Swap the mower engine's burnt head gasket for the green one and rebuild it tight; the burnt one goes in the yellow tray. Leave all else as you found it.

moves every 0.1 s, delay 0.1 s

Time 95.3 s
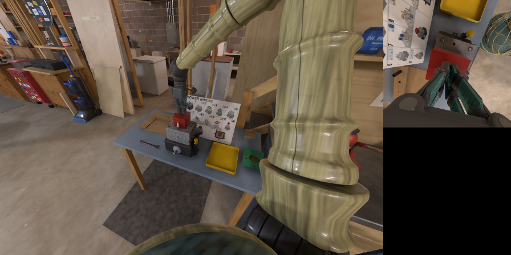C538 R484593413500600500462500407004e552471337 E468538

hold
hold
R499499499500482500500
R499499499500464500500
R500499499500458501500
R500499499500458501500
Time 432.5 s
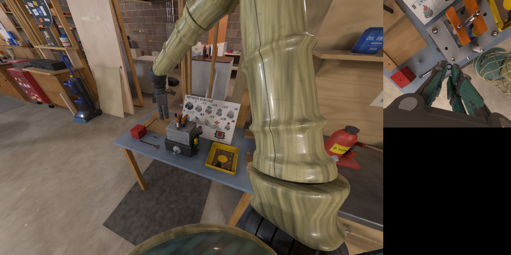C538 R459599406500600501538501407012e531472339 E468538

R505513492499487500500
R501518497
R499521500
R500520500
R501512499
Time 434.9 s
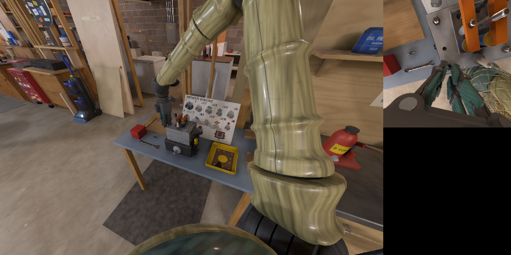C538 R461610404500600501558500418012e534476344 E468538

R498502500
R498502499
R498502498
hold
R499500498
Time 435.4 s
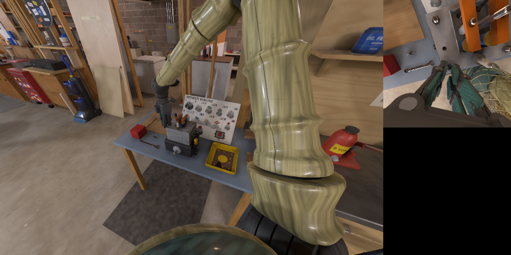C538 R461611403501600501558501418012e533476344 E468538

R500500499
R500501499
R500501500
R499502501
hold
R499501499
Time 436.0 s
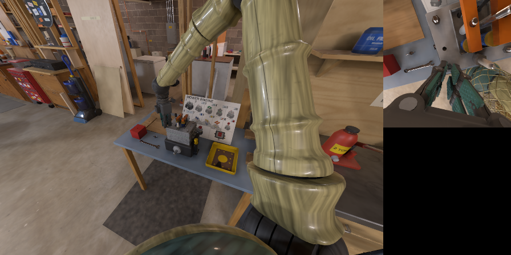C538 R461611404500600501558501418012e533477345 E468538

R499501499
hold
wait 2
R499502499
R499504499
R499505500
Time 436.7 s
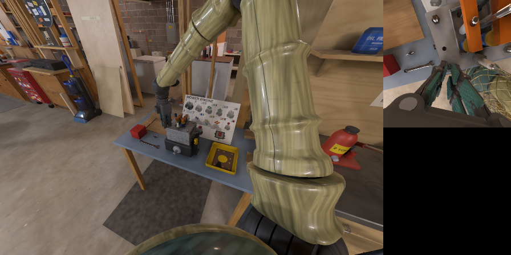C538 R461612403500600501558501418012e533477345 E468538

R499504500
R499500499
hold
hold
hold
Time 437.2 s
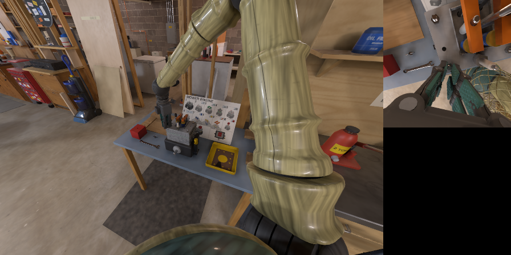C538 R461612403500600501558501418012e532477345 E468538

hold
hold
R497501503499525500500
R496502506499550501500
R496502507500559500500
R498502508500559500500
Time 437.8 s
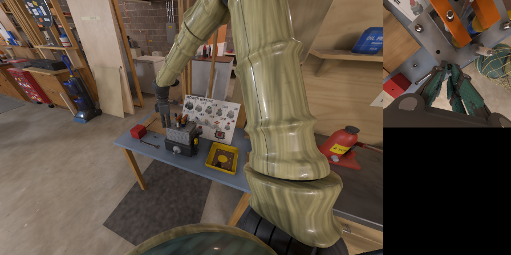C538 R460613405500600500513500401012e526476342 E468538

R500502508501559500500
R502502507501559500500
R503502506501559500500
R504501505501558500500
R504501504501549500500
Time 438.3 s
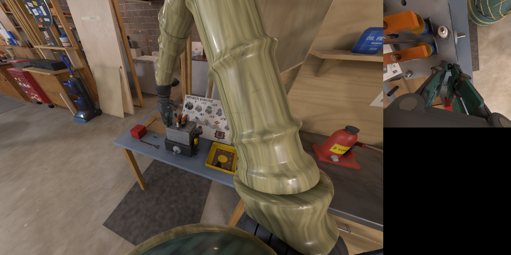C538 R462613409499600500417499444012e504473331 E468538

R502501502501533499510
R497501500501495499500
R494501498501460500500
R495500497500445500500
R496500495500441500500
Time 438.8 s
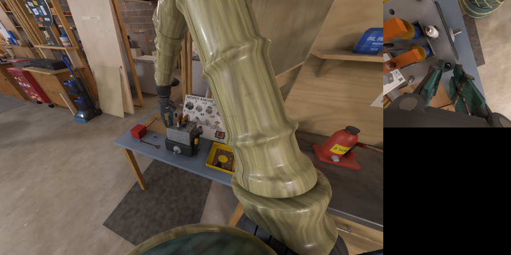C538 R462613409500600501418500442022e500474329 E468538

R495500493500441500500e537501519
R497500491500442500500e536503519
R499500491500442500500e540505521
R501500493500443500500e541508521
R502501494500450500500e536509519
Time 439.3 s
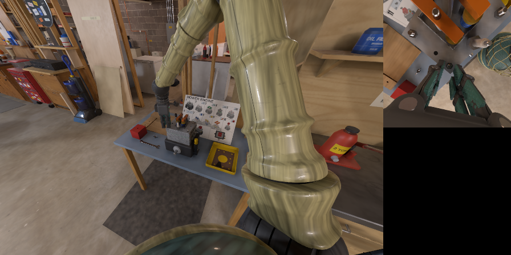C538 R460613405500600500517500401022e521475340 E468538

R502500494500460500487e529509515
R501500496500478500500
R500500499500498500500
R498500503500524500500
R496500506500547500500
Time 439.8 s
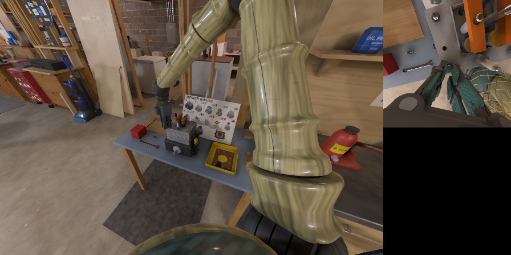C538 R461613403500600500555500416012e533478346 E468538

R497500508500557500496
R499499508500559500500
R501499508501559500500
R503499507501559499500
R504499506501558499500
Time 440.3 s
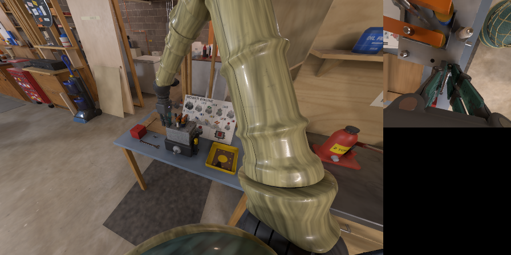C538 R461613408499600500452499412012e513474336 E468538

R505499505501556499500
R505499503500550499500
R503499501500536499510
R498499499501498499509
R495499497501461499500
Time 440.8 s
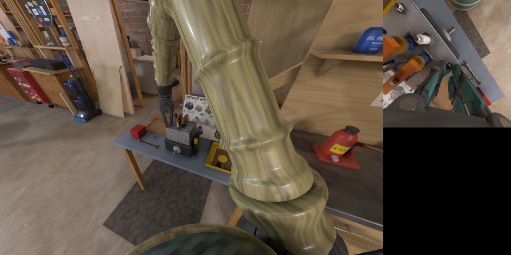C538 R463613410499600500403499478017e495474326 E468538

R495500496500444500500
R496500495500441500500
R496500493500441500500
R496500492500442499500
R499500492500442499500
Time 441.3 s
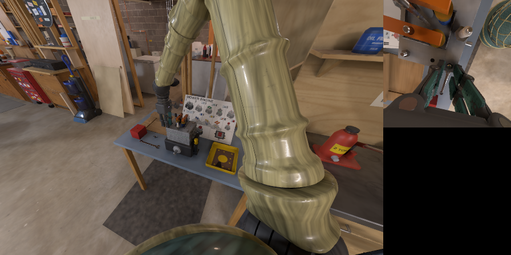C538 R460613407500600500472500404021e513474336 E468538

R501501492500443500500e538508520
R502500493499450500500e535508518
R502500494499460500488e529508515
R500500497500478500500
R500500499500497500500
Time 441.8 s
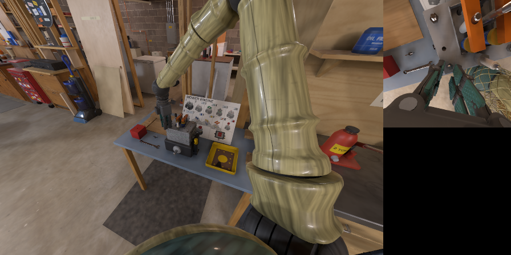C538 R461613403500600500559500419015e532478346 E468538

R498499503500524500500
R497499506500547500500
R497499508500557500496
R499499508501559500500
R501499508501559500500
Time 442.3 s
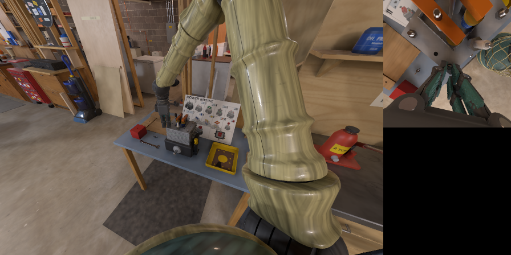C538 R460614405500600499507499400012e522476341 E468538

R502499507501559499500
R504499506501559499500
R505499505501557499500
R505498503501550499500
R504498502500540499500
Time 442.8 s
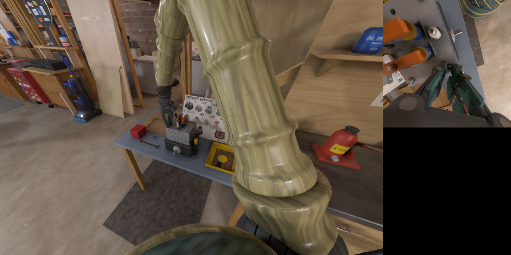C538 R462614409499600500413499451012e501474330 E468538

R501498501500523500500
R499498500
hold
hold
R495498499500475500510
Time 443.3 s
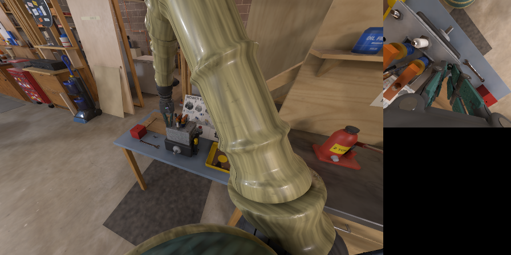C538 R464614410500600500401500487012e493475325 E468538

R492499497500450500509
R492499495500441500500
R495499494500440500500
R496500493500440500500
R497500492500441500500
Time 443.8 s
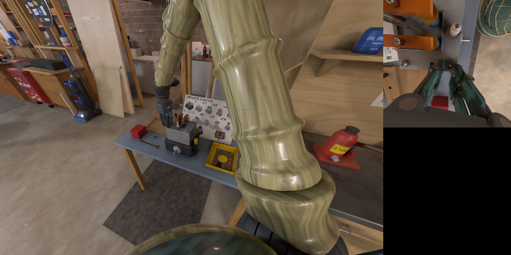C538 R461613408500600501452501412021e508474333 E468538

R499500492499442500500e540506520
R501500492499443500500e539508520
R502500493500450500500
R502500495500460500488
R501500497500478500500
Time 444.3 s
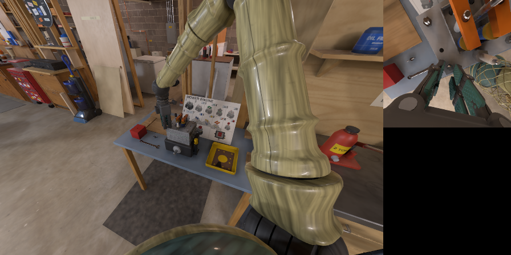C538 R461613404501600501550500414021e529477344 E468538

R500500499500498500500
R497500503500524500500
R496500506500547501500
R497500507500557501496
R499500508500559500500
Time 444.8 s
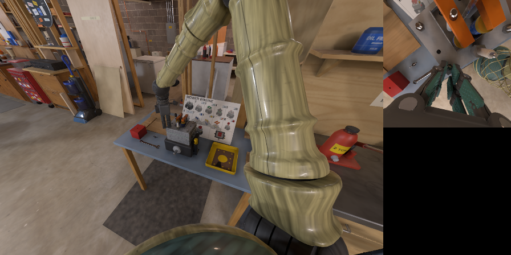C538 R460613405500600500518500402012e526476343 E468538

R501500508501559499500
R502499508501558499500
R504499507501558500500
R505499506501557500500
R505499504501551499500
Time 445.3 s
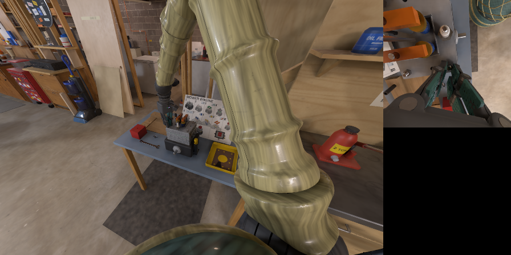C538 R462614409499600500419499441012e506474332 E468538

R503499503501536499510
R498499501501498499509
R494499499501460499500
R495500496500444499500
R496500494500441499500
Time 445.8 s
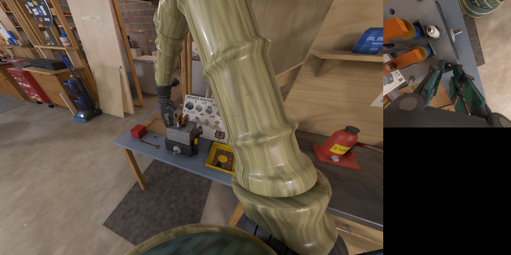C538 R462614409500600500418500442021e501474329 E468538

R496500492500441500500
R496500492500442500500
R499500492500442500500e537505519
R501500492500443500500
R501500493500450500500
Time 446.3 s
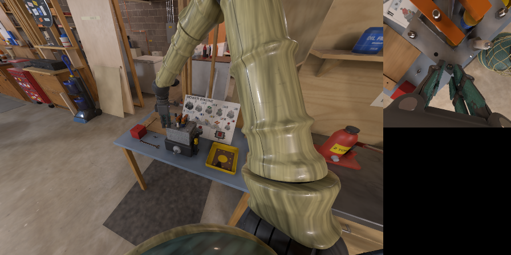C538 R460614405500600500517500401021e521475340 E468538

R502500495500460500488
R501500497500478500500
R500500499500498500500
R497500503500524500500
R496500506500547500500
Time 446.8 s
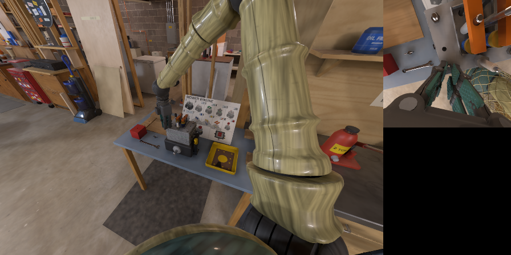C538 R461614404500600500555500416012e533478346 E468538

R497500508500557500496
R499499508500559500500
R501499508501560500500
R502499508501560500500
R504499507501558499500
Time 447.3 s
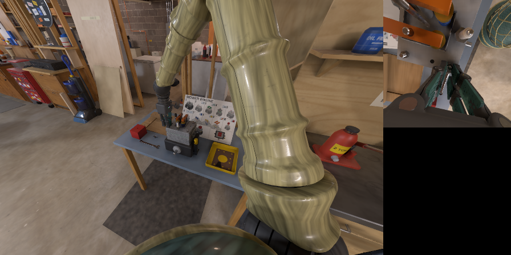C538 R461614407499600499452499412012e514474337 E468538

R505499506501557499500
R505499504501551499500
R503499503501536499510
R498499501501498499509
R494499499501461499500
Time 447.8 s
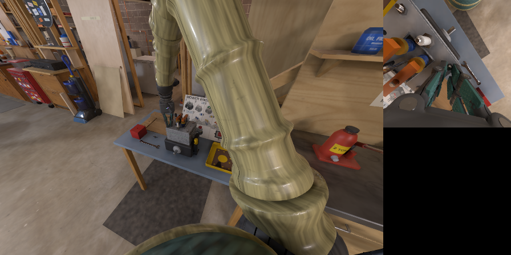C538 R463614410499600500403499476017e496474327 E468538

R495500496500444499500
R496500494500442500500
R496500492500442500500
R497500492500441500500e536503518
R499500492500441500500e537505519
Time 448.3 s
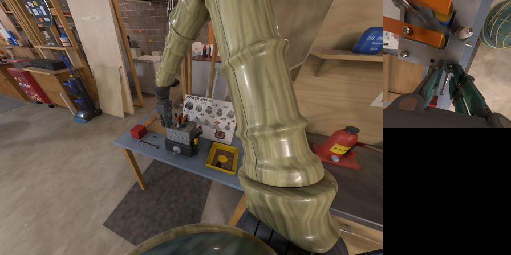C538 R460614407500600500472500404021e514474336 E468538

R500500492500443500500e540508521
R502500493500451500500
R502500495500460500488
R501500497500478500500
hold
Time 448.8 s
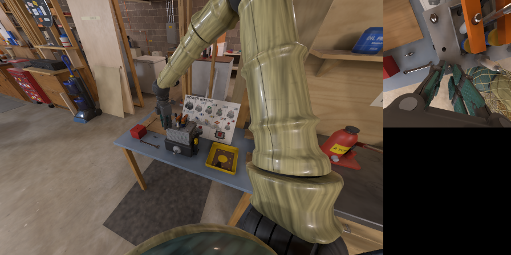C538 R461614403500600500559500419013e532478346 E468538

R499500500500500500500
hold
R499500500500501500496
hold
R499500501500504500500
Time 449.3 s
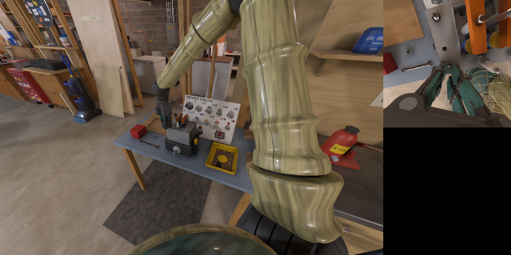C538 R461614403501600500561500420012e533478346 E468538

R498500503500524500500
R497500506500546501500
R497500508501557500500
R499499508501559500500
R501499508501559500500
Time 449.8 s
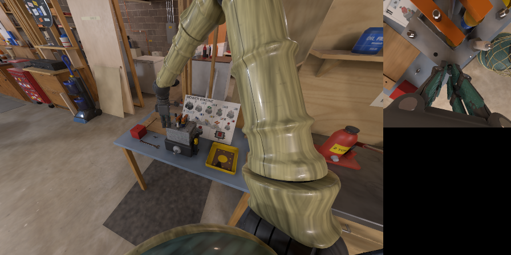C538 R460614405500600499507499400012e522476341 E468538

R502499508501559499500
R504499507501559499500
R505499506501557499500
R505499504501550499500
R504499503501536499510
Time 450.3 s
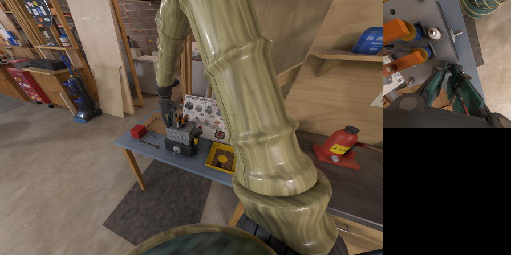C538 R463614409499600500409499459012e501474330 E468538

R499499501501498499509
R494499498500461499500
R495500496500444499500
R496500494500441500500
R496500492500441500500
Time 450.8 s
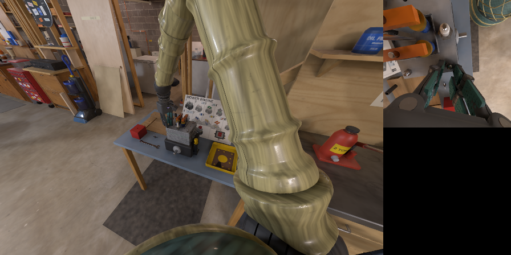C538 R461614408500600500434500425021e504474332 E468538

R497500492500442500500
R499500492500442500500
R501500493500443500500e537507518
R501500493500450500500e532508516
R501500494500460500488
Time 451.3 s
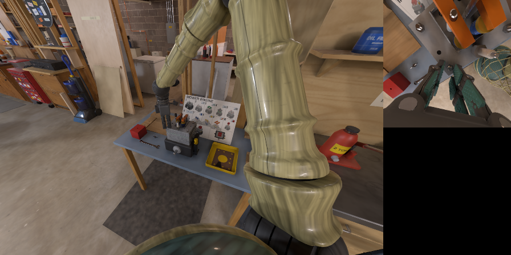C538 R461614404500600500536500407021e526476343 E468538

R501500497500478500500
R500500499500498500500
R498500503500524500500
R497500506500547500500
R497500508500557500496
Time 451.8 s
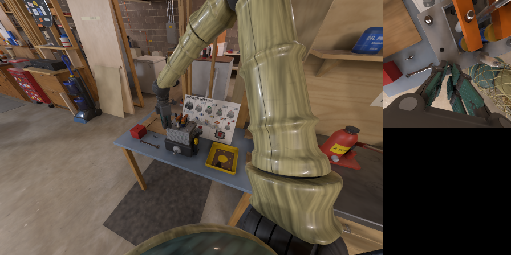C538 R461614404500600500539500408012e531477345 E468538

R499500508501559500500
R501500508501559500500
R502499508501559499500
R504499507501558499500
R505499506501557499500
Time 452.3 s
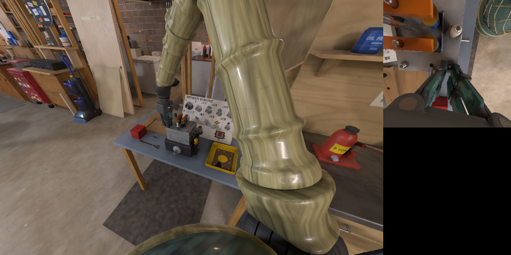C538 R461614408499600499434499425012e510474335 E468538

R505499504501550499500
R504499503501536499510
R499499501501498499509
R495500498501461499500
R495500496500444499500
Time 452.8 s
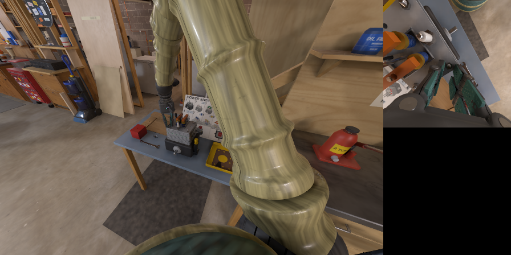C538 R463614410500600500405500470021e497474328 E468538

R495500494500441500500
R495500493500441500500
R497500492500441500500
R499500492500442500500
R501500492500444500500e537507518
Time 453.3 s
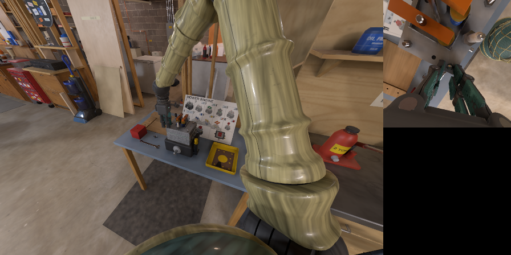C538 R460614406500600500495500400021e518475339 E468538

R502500493500450500500
R502500494500460500488
R501500497500478500500
R500500500500497500500
R497500503500524500500
